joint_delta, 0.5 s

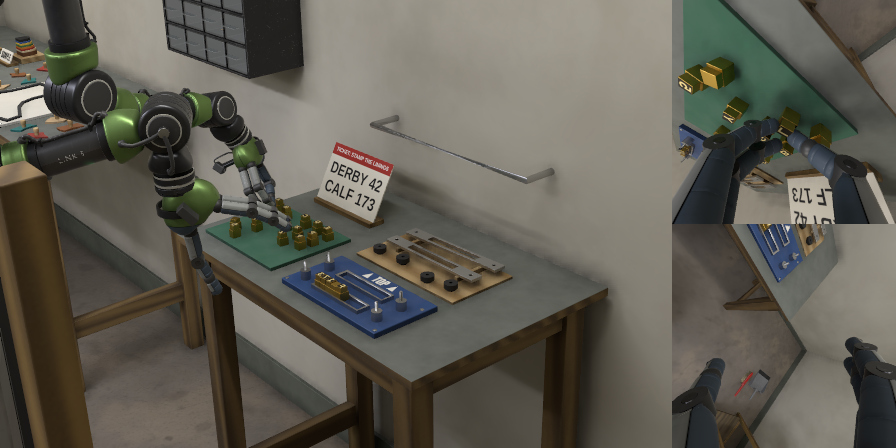R joints 2 -31 134 0 -102 0, 361 -230 229, 67 -2 -74, 74 -2 67, 126, tips 0 -75 146, 12 74 147, -12 74 147. L joints 43 -4 80 14 -44 -155, 422 422 34, 30 -40 -86, 44 86 -25, 6, tips 0 12 145, 12 -14 146, -12 -8 145. Torso joints 825. Base. Camera 348 -1615 888, 10 91 -41, 99 -13 -4

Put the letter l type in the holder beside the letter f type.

R501500500500500499500i500500500m500500500 L462467610460430563494t500496498i500507498m500501500 B500500500
